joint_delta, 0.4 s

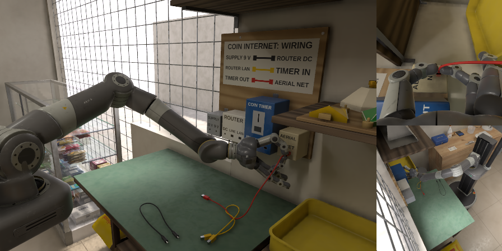R joints -11 71 -51 89 -119 41 -16, 719 -490 1035, 39 -92 -1, -1 1 -100, 1, tips 0 -14 158, 30 98 174, 0 11 158, -30 98 174. Torso joints 763. Camera -170 -693 1384, 79 55 -27, 58 -82 0

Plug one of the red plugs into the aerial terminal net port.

R508507504470522495474499t500501499i500515491m500499502r500515491
